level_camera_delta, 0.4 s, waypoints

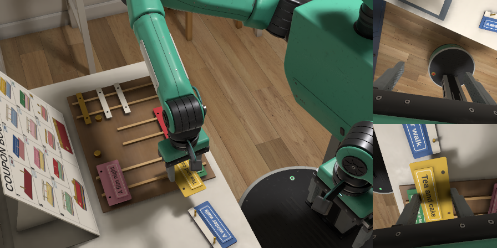R -7 989 722, 0 100 2, -89 0 -45, 57. L 281 826 492, 0 100 0, -55 0 84, 110. Base. Camera 1059, 0 75 66, 100 0 0

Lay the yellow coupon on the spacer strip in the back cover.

R559505423499494500491 L500500499500500500500 B500500500
